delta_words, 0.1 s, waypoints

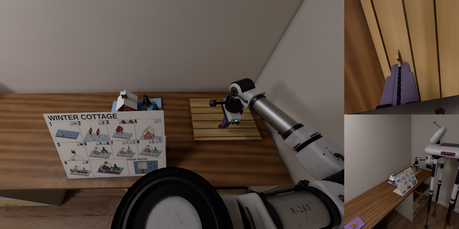R 251 579 386, 1 100 0, -5 0 100, 2. Base. Head 0 53. Camera 666, 0 80 61, 100 0 0

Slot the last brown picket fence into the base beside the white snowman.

R left 53 up 7 away 12 cw 2 tipleft 1 close 2 B500500500 E500497
